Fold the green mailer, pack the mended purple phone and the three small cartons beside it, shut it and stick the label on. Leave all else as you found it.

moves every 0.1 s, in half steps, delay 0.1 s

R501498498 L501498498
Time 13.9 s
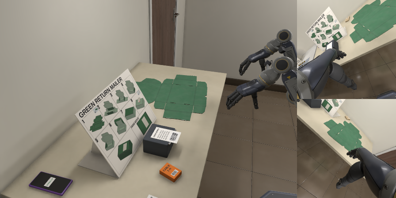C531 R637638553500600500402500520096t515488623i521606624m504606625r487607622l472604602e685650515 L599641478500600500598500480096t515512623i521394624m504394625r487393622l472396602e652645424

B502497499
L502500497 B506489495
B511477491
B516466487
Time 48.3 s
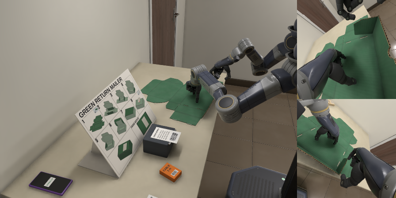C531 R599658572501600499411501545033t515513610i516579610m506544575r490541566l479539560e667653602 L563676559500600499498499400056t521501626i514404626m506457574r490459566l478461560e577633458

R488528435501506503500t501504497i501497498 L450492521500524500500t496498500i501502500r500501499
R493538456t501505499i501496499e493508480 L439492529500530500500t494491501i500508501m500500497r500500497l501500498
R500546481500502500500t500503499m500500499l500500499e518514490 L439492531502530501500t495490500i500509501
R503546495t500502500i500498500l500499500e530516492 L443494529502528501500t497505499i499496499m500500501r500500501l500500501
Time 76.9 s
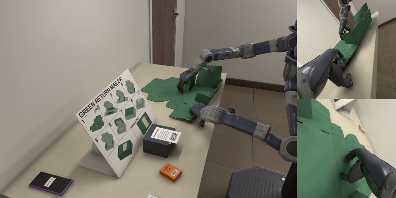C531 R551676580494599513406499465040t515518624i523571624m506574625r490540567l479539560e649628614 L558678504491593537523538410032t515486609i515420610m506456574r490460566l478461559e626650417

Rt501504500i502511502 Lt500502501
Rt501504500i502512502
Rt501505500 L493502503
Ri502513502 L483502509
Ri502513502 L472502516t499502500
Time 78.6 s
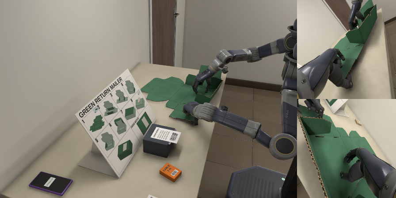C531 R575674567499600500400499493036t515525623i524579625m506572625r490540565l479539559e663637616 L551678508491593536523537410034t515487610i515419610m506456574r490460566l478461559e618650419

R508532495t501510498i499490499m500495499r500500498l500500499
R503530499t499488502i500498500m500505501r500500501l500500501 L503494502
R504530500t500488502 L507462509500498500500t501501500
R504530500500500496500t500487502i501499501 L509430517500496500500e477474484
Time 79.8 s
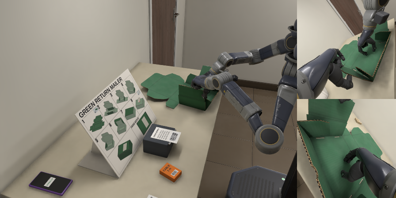C531 R575676566498600499400498493033t515525623i524573625m506574625r490540566l479539560e664639615 L562650529486593534534537414035t515488610i515419610m506456574r490460566l478461559e603641420

Rt500477502i500503501 L524492542501496498500t502498499
Rt500476502m500503501 L505498508t503496498
Rt500475501 L481506465501502498500t505496498e521490468
Rt500474501 L463514434501506498500t505496498e537482445
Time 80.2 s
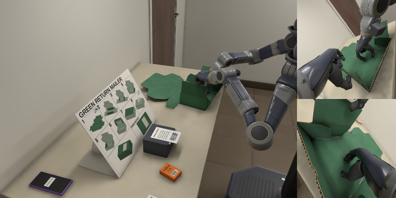C531 R575676566499600499400499493035t515525624i524574626m506575625r490540566l479539560e664638615 L564648533486593535535537414035t514487610i515419610m506456574r490460566l478461559e600641424

Rt500473501i500503500 L456522421500508500500m500502500
Rt500472501 L455518422500508500500t503499499
Rt501472500 L459486429501506498500t503500500
Rt501473500i500499500 L466460440500504500500t499501501m500499500
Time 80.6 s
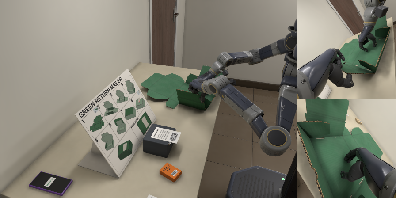C531 R574676566499600499400499493041t515521625i524577626m506576626r490540566l479539560e663638615 L555650516488593536530538413032t518485608i515419610m506457574r490460566l478461559e608638414

Rt501473499 L483468466t498502501
Rt501497500i499496499m500497499 Lt497501501
Rt501512498i499493499m500492498r500500498l500500498 L501498503498500499500
Rt502525494i499488498m500487497r500500497
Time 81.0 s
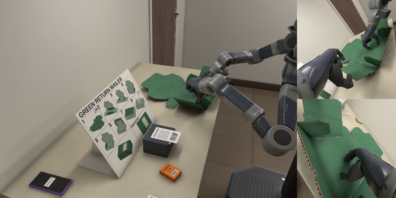C531 R575676566500600499400500493041t515519624i523574625m506575625r490540566l479539559e663638615 L552646511488593536529538412034t516487609i515419610m506456574r490460566l478461559e608636413

Rt503531491i499486497m500486496l501500497 L501500503
Rt502523494i499487498m500494498r500500497 L492502509500502500500
Rt499482504i500503501m500511503r500500502l500500502 L462504533501510503500
Rl500500502 L436504557500516504500e424480546
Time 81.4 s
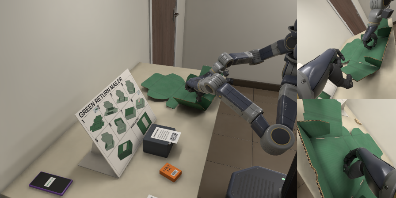C531 R575677566497600499400497493012t517541620i523570624m506565623r490540562l479539557e665640615 L548646514489593536526538411034t515487610i515419610m506456574r490460566l478461559e603635415

R501500503500500500500i501506502 L523498488499496497500
R499500502t499482503i501506502m500506502r500500502l500500501 L555496458499486497500
Rt497484502m500504501
Rt498487502i500499500m500501500
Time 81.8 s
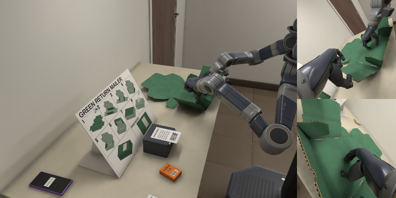C531 R575676566496600498400496494040t516521624i524577626m506575626r490540566l479539559e665640615 L551646513488593535529537412034t515486610i515419610m506456574r490460566l478461559e606636414

Rt498490501m500499500
R502510504501500498500 L488500512500504500500
R511524502503500495500 L462500536501512503500
R512532503504500493500 L438502556501518505500
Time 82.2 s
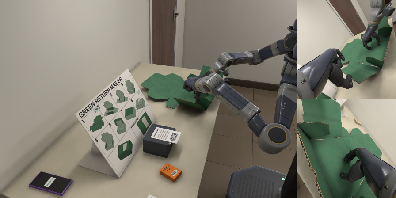C531 R575676566498600499400498494040t515520624i524575626m506574626r490540566l479539559e664639615 L547646516489593536525538411034t515486610i515419610m506456574r490460566l478461559e601635417

R510532503 L428504566500520507500e420476560
Rt499490501 L425504567499518506500
L424504569499518506500
L426506570500520507500
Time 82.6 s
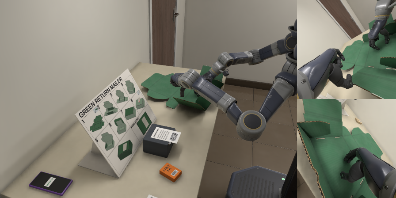C531 R575676566499600499400499494039t515521624i524575626m506574625r490540566l479539559e664639615 L531647531491592537509538408034t515486610i515419610m506456574r490460566l478461559e584630432

Rt499489502i500499500 L424510569500520507500e442472594
L434524561500516507500e457478588
L458556540500510504500e481502568
R510532503t499488501i499499499 L479586520500506504500e501526545
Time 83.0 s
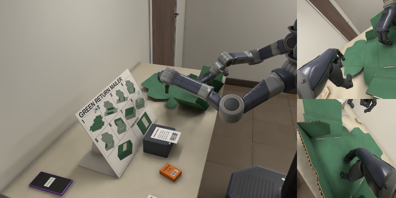C531 R575676566499600499400499494039t515521624i524575626m506574625r490540566l479539559e663639615 L517653543492592538496538408034t515486610i515419610m506456574r490460566l478461559e575626451

L493600508e511536528
Rt498487501 L499596502
Ri500501500 L502582501
Rt498486501 L505558508
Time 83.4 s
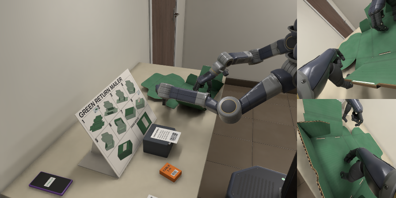C531 R575676566500600500400500494038t515521624i523574625m506575625r490540566l479539559e663639615 L516672544492592539495538408034t515486610i515419610m506456574r490460566l478461559e577632455

L512528519
L519506530
Rt498485501 L523500535
L527492530498500499500
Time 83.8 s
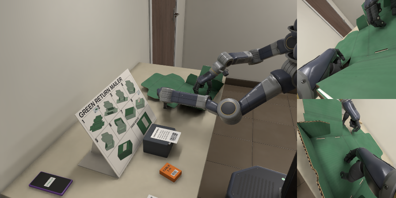C531 R575676566500600500400500494039t515521624i523574625m506575625r490540566l479539559e663639615 L519678549491592539495538408034t514487609i515419610m506456574r490460566l478461559e579636459

L533472511493500500500e496490475
Rt499485501m501501500 L542456504488500500500t503500500
Rm501502500 L541450517487502499500
Rm500503500 L539454537486504501500t504500500
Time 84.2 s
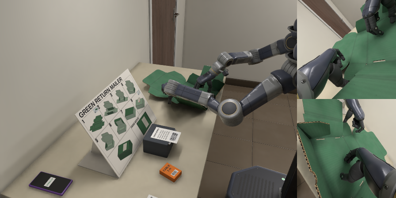C531 R575676566500600500400500494044t514515625i523574625m507573625r490540566l479539559e663639615 L527670551492594532494531405035t514488610i515419610m506456574r490460566l478461559e578633454

Rt500491501i501500501 L538466553486504501500
Rt500494501 L540482559488504500500t503499499e480468534
Rt501497500i501502501m500502501 L538500562490506501500e484476542
Rt501499500m500500501 L538518562490506501500t503498499e489488549
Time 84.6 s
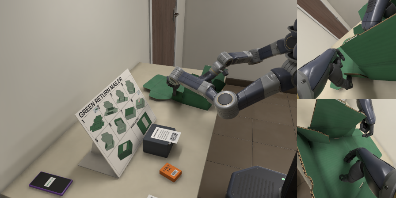C531 R575676566501600500400501494048t514510625i523571625m506575625r490540566l479539559e663639615 L534667562492597523490523403036t515488610i515419610m506456574r490460566l478461559e574627460

Rt501501500i501504501 L530538555490504501500t503497499e497500552
Rt501503500i501505501 L515540541493502500500e502504543
Rt501504500 L507524520e501502522
Rt501505500
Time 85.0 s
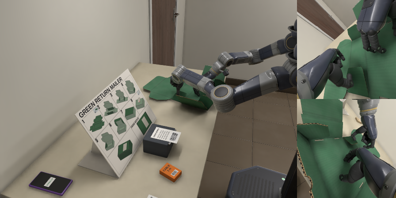C531 R576676566500600500400500494048t514511625i524573625m507576625r490540566l479539559e664639615 L539674571492598518487517402033t517486609i515419610m506456574r490460566l478461559e574627469

Rt501507500i500505500m500498500 L498500499
Rt501508499m500497500 L496492491502500501500t500501500
Rt501509499 L487470471505502499500
Rt501511500 L477456449510504499500t499501500
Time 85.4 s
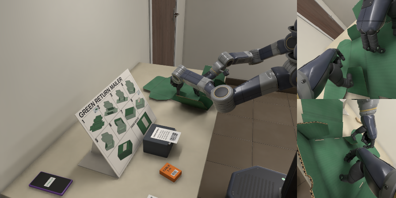C531 R576676566500600500400500493049t515512624i524575625m507577625r490540566l479539559e664639615 L538670568492598520487519403033t517486609i515419610m506456574r490460566l478461559e573626466

Rt501512500m500496501 L469466435511504497500t498501500
Rt501514500m500495501 L470482440508504498500
Rt502514499 L483494469505504499500
Rt502516499m500495500
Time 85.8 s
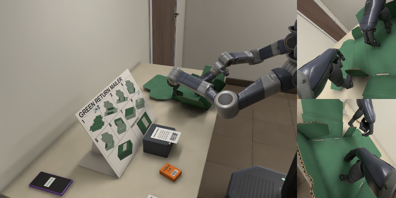C531 R576676566500600500400500494049t514512625i524577625m506576625r490540566l479539559e664639615 L532665557493596527484525405034t516487609i515419610m506456574r490460566l478461559e574628459

Rt502517499 L499502502
Rt502519498i500500501m499494500
Rt502520498i500499501
Rt502520498i500498501
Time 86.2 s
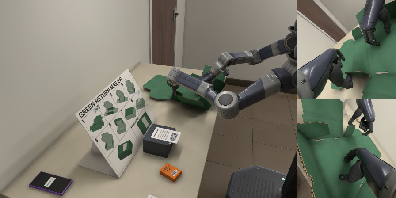C531 R576676566500600500400500493046t514514625i524578626m506572625r490540566l479539559e664639615 L532665557494596527484526405034t515487609i515419610m506456574r490460566l478461559e575628459

Rt502520497i500497500 L500502500497502501500t500498500i500502500
Rt503520497i500496500m501503500 L502504492490512501500t500494499i501506499m500500499r500500499l501500499
Rm501504500 L504506486485520502500t501496497i501504497m500500501r499500500l501500500e486472515
Rt503519497i500495500 L505506484482524503500t500495499i500505499m500500499r500500499e485466517
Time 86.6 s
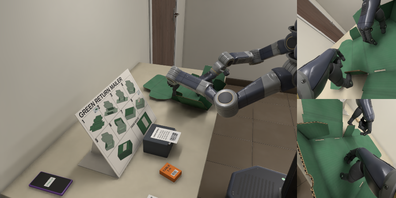C531 R576676566499600499400499494040t515520624i524577626m506573625r490540566l479539559e664639615 L533666555495598521476519405027t516483608i516424609m506456574r490460566l479461559e573625460

Ri500495499 L507506484482524503500t500502499i500498499
Ri500495499 L507506484482526503500t500498499i500502499m500501500r501500500
Rt501506499i500495500m500502501 L508506486482524503500t501494498i501507497m500500499r500500499l500500499
Rt500502500m500503501 L512504495485520502500t501496500i501505500m500500501r500500501l500500501
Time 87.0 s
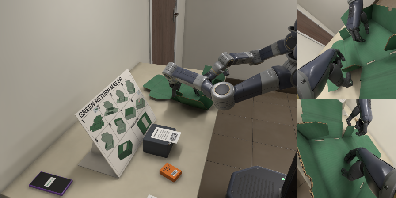C531 R575676566498600499400498494028t517531623i524576625m506573625r490540566l479539559e665640615 L535667551495599509458506409023t516480606i517427607m506457573r491460565l479461559e571620465

Rt500499500 L512504503487516502500t501497500i501504501l500500501
Rt499497501 Li500504501
Rt499495501i500495500m500503501 L502502501t500499500
Rt499493502 Lt500497500i500504500
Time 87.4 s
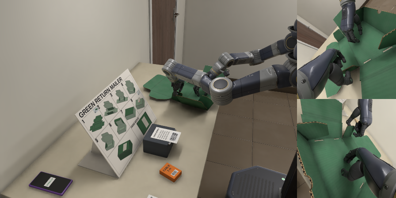C531 R575676566497600499400497494029t517530623i524575625m506573625r490540566l479539559e665640615 L536668551494600504451500413017t517477606i517433608m506456574r490460566l479461560e570618468

Rt498491502m500504501 Lt500496500i500505500
Rt498489502 Lt501496500i501505500
Rt498487502 Lt501496500i501505500
Rt498485502 Li501505500
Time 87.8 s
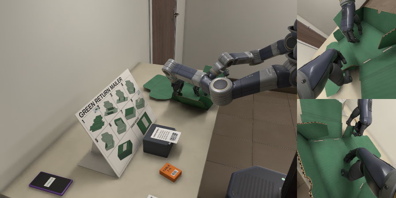C531 R575676566497600499400497494030t516529623i524573625m506574625r490540566l479539559e665640615 L536668551494600504452500413010t517472607i518438608m506456574r490460566l479461560e570618468

Rt497484502 Lt500497500i500505500
Rt497482503i499498500 Lt500497500i500505500
Rt497481503 Lt500496500i500505500
Rt497479502 Lt500496500i501505500
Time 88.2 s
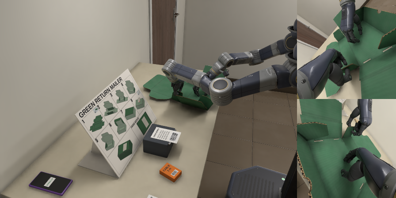C531 R575676566498600499400498494031t516528623i523573626m506575625r490540566l479539559e664640615 L536668551494600504452500412003t518468607i518444608m506456574r490460566l479461560e570618468

Rt497477502i500499500 Lt500496500i501505500
Rt497475502 Lt500496500
Rt497474501i500500499 Lt500497498i500503498m500500499r500500499l500500499
Rt497472501i500501500m500502501 Lt501491494i501508494m500500497r500500497l500500497
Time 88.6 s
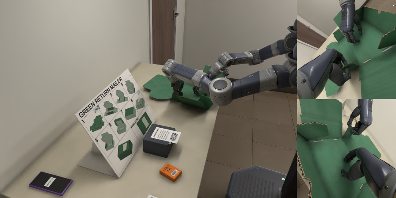C531 R575676566498600499400498494031t516528623i523572625m506575625r490540566l479539559e664640615 L536668551494600504452500413000t517465607i519448608m506456574r490460566l479461560e570618468

Rt496470501 L512496495501500503500t502485490i503513490
Rt496469501i500502501 L529490487501500505500t502482489i502514489m500500497r500500497l501500497
Rt496469500i501502500 L541490478506500510500t502481489i501515488m500500497r500500497l501499498
Rt497470500i501502500 L545492475509500517500t503480488i503516487m500500497r500500497l501499498e514518429
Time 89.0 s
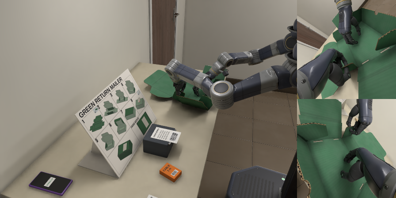C531 R575676566499600499400499494040t515519624i523574626m506575625r490540566l479539559e664639615 L541667548490599506451500413000t517464606i520450607m506455571r490460562l479460556e571621460

L545496480511500521500r500500497l500500498e519520430
Rt497480499m500502501 L544504484511500521500i504517487m500500497r500500497l500500498e523526437
Rt497486499 L547514488511500521500t503480487i504517486m500500497l500500498e528532445
Rt498492499i499501500 L546526490511502521500m500500497r500499497l500499498e533536452
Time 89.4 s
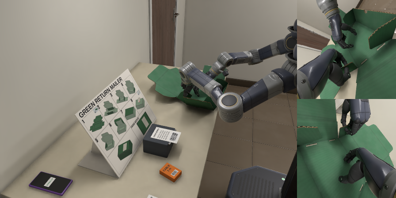C531 R575676566499600500400499494057t514502625i524574625m506574625r490540566l479539559e663639615 L549666544473595515452500412000t517464606i519451607m506454568r491460559l479460553e576625445

Rt499499500 L545540492509502520500e536542459
Rt499502500 L542552492510502518500i504516487m500500498l500499498e540546463
Rt500505500 L528554496506502510500r499499499
Rt500508500i500499501 L511552502
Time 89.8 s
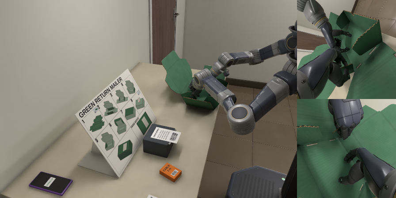C531 R576676566499600500400499494057t513504624i524576625m506576625r490540566l479539559e664639615 L556669542458588523452500412000t513466607i520452607m506451564r490459557l478459551e583632436

Rt501510500 L500550507498502496500
R501530505499498497500t501512500m501500501 L495552509t507477485m500503500r500498499
Rt501514500i500496500m501499501 L492552509
Rt501516500m501497501
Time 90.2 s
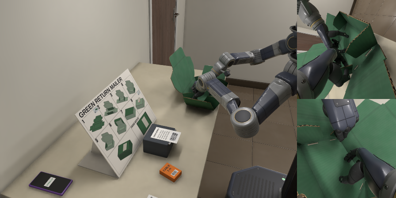C531 R576676566498600500400498493056t514507624i524578626m506578626r490540566l479539559e664639615 L558671541456587523452499412000t514467608i520453605m507452564r490458556l478459551e584633436

Rt502518499i500494499
Rt501519499m501496500 L489528507500502493500i503513491
Rt501521498i500496499m501496500
R499532502t501520498i500501500m501496500
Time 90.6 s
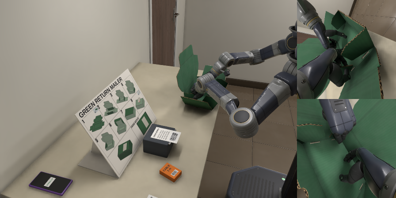C531 R576676566499600500400499493046t514513624i524572625m507577625r490540566l479539559e664639615 L558674542458588522452499412000t515467608i520453605m507453564r490456555l478459551e585634436

Rt501520498m500495500
Rt502520498 L495522504499500495500t504480488i502510494
Rt502519498i500502500 L501522498499496495500t504483491i502507496
Rt502519498m500495501 L506520494500494493500t504486492i501505497
L510518494500492493500t504488493i501504497
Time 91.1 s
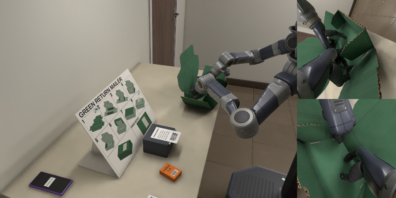C531 R576676566500600500400500493042t514517624i524573625m507575625r490540566l479539559e664639615 L558674541457588521454499411000t515467608i520453606m507453565r490456555l478459551e586635435

L509518493t504489494i501503498
Rt502518497m499498500 L505520496m500501498
Lt505490494i500502499
Rt503517497 L501516498i500501499
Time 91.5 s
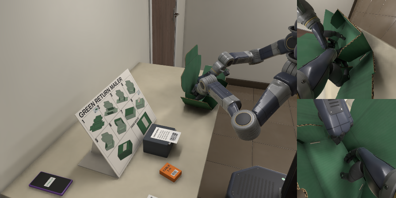C531 R576676566500600500400500493039t514520624i524575625m507573625r490540566l479539559e664639615 L560675541457588520456499410000t513468609i520454605m507454565r490456555l478459551e587636435

hold
Rt503514498m499499501
Rt503513498 Lt505490494
Rt503511499m499500501
Rt503510499
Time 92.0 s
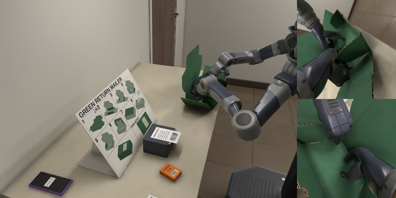C531 R576676566500600500400500493034t515524624i524575625m506573625r490540566l479539559e664639615 L560675540457588520456499410000t513468609i520454605m507454565r490456555l478459551e587636434

Rt503508499i500500501m500501501 L496516500t506484490i501506496m500502500r500501502l500500501
Ri500499501 L492520502t507477485i503511492
R499518502t503500500i500505501m500507501 L492520502t507475483i503513490m500501499
R499498502t503498500i500507500m500509500 L490520501
R499462502t501492501i500507500m500510501e487476511 Li503512490m500501498r499500502
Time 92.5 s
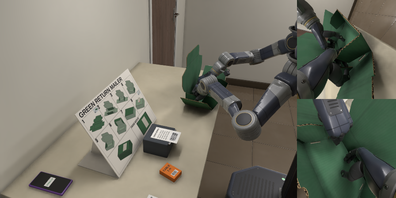C531 R576676566499600500400499493032t516527624i524575626m506573625r490540566l479539559e664639615 L560675541457588520456499410000t514468609i520454605m507454565r490457554l478459551e587636435

R497420501t498489501m501507500e474456517
R500398500i500500499m501500500e467448516 Li503513490r499500502
R501394498t498495500i500498500m500497499e467446513
R506398506502502501500t499496500i500499500m500498500e473446514
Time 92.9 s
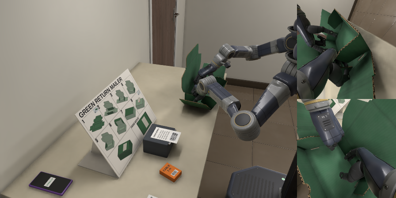C531 R576659566500600500400500493051t516516625i524581625m507582626r490540566l479539559e658629619 L559676541457588521457500410000t514467609i520454605m507455564r490457554l478459551e587636435

R514404515503504502500e484448516
R533434538508510502500t500494500i500505500m500504500
R554470562513516505500t500498500i500502500m500501500
R566492577516518507500t500493500i500507500m500507500
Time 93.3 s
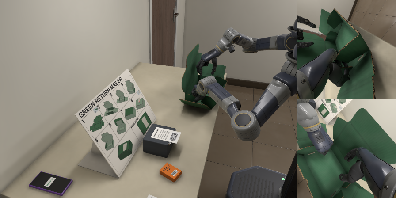C531 R581641572498600505400498499056t515511625i524583626m506583626r490540566l479539559e661622624 L559676541458588521457500410000t514467609i520454605m507455564r490457554l478459551e587636435

R569500580518520506500t500498500i500501500m500502500e579504528
R568502578518520506500t500491500i500509500m500509500e583502524
R566502577516520507500t500498500i500502500m500502500e588506517
R566502577516520507500t500490500i500510500m500509500e592510510
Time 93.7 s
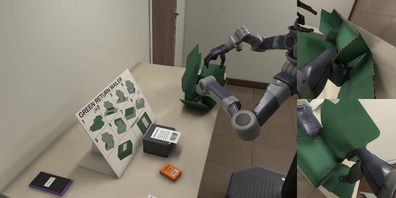C531 R594641588494598517401492511065t515507625i524587626m506587626r490540566l479539559e675623628 L559676541458588521457500410000t514467609i520454605m507455564r490457554l478459551e587636435

R566502577518520506500t500497500i500503500m500503500e594510502
R566502577519520507500t500490500i500510500m500510500e596510495 L498516499
R565506574519520507500t500496500i500503500m500504500e601514486
R553532559514516504500t500493499i500507499m500507499e593526474
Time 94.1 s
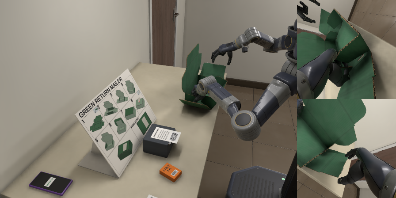C531 R611641608492594532405482526086t515496625i524598626m507597626r490540566l479539559e702626627 L559676541457588521457500410000t514467609i520454605m507455564r490457554l478459551e587637435

R534564537510512503500e577540460
R515588514e556548457
R502596497i500501500e536546459
R498570492e518530474
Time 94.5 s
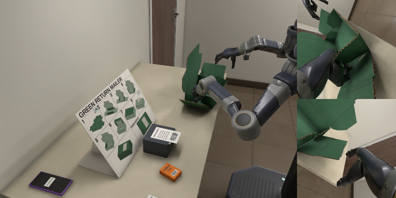C531 R618656615492592539408479532095t515492624i524602625m507602625r490540566l479539559e715636618 L559676541457588521457500410000t514467609i520454605m507455564r490457554l478459551e587637435

R497530493e506510490
R499506497
hold
hold
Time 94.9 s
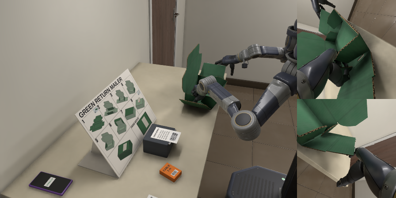C531 R617662614492592538408479532095t515492624i524603625m507602625r490540566l479539559e716637617 L559676541457588520457500410000t514467609i520454605m507455564r490457554l478459551e587636435

hold
L501516503492500498500
L503518507488500500500
L501516505492500498500
hold
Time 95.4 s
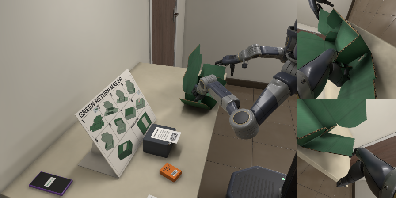C531 R617662614492592538408479532095t515492624i524602625m507602625r490540566l479539559e716637617 L559677542456588517457496410000t514467609i520454605m507455563r490457554l478459551e585635436

hold
R483500481502508504500 L499516502495500497500i504514488
R468500460505518508500 L500516504491500499500t506474482
R474500445507524511500 L501516503i504515487l500500499
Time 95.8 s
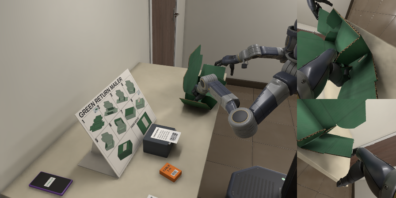C531 R615662611492591540410476536095t515492624i524602625m507602625r490540566l479539559e708642616 L559677543455588515457493410000t514467609i520454605m507454563r490457554l478459551e584634438

R491498441510528515500
R502496438510530518500 Lr500500501
R503498437510530518500
R496500437509528520500e437556434 L500514500498500496500
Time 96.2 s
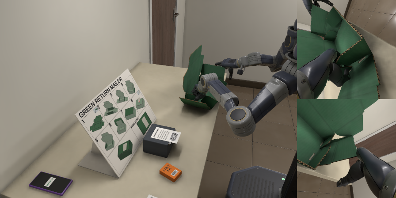C531 R613661600490588547423463552095t515492624i524602625m507602625r490540566l479539559e693653608 L560677543454588513457492410000t514467609i520454605m507455563r490456554l477459550e583634439

R489498436510524522500e456564409
R486494438509522524500e472562390
R484492441507518523500e488552391 L499514497
R474492457506500522500e508528432
